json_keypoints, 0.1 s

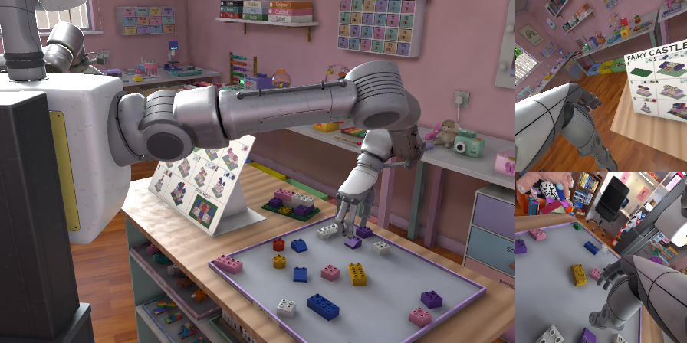R 319 -628 93, 0 0 -100, -77 64 0, 52, tips 13 16 134, 26 85 135, 7 85 135, -11 43 71. L 552 107 315, 0 0 -100, -100 0 0, 104, tips 9 10 133, 25 -112 135, 6 -113 135, -11 -113 131. Base. Camera -726 -490 634, 93 10 -36, 10 -99 0
{"right": {"points": [319.0, -627.7, 213.5, 347.1, -651.5, 93.7, 291.7, -604.9, 93.3], "thumb": [13.0, 16.4, 133.8], "index": [25.8, 85.4, 135.1], "middle": [6.6, 84.7, 134.8], "ring": [-10.6, 43.3, 71.0]}, "left": {"points": [552.4, 106.6, 435.2, 490.2, 106.7, 315.4, 613.9, 106.7, 315.0], "thumb": [8.8, 9.9, 133.1], "index": [24.9, -112.4, 134.9], "middle": [6.5, -112.6, 135.3], "ring": [-11.3, -113.2, 131.3]}, "base": [0.0, 0.0, 0.000]}

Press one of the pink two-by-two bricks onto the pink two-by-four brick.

{"right": {"points": [266.9, -652.7, 213.3, 294.4, -677.2, 93.4, 240.0, -628.9, 93.2], "thumb": [12.5, 15.8, 133.8], "index": [26.0, 86.1, 135.8], "middle": [6.6, 84.8, 134.8], "ring": [-10.6, 43.3, 71.1]}, "left": {"points": [552.2, 106.4, 435.2, 490.0, 106.6, 315.4, 613.7, 106.6, 315.1]}}
